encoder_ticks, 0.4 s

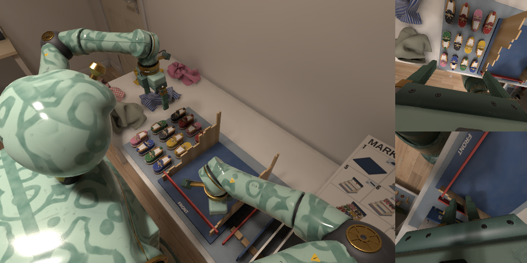R joints 116 31 -116 134 -119 82 -63, 354 -114 126, 5 0 -100, 64 77 3, 23. L joints 135 62 -110 119 145 -112 91, 427 289 279, 0 0 -100, 0 -100 0, 110. Torso joints 263. Base. Camera 145 -281 799, 42 50 -76, 75 -66 -2
3366,2405,733,3570,693,2982,1335,23,3582,2755,797,3397,3697,770,3082,110,263,0,0,2048

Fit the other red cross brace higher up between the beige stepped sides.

3461,2533,579,3619,598,2906,902,23,3583,2754,797,3397,3697,770,3082,110,263,0,0,2048
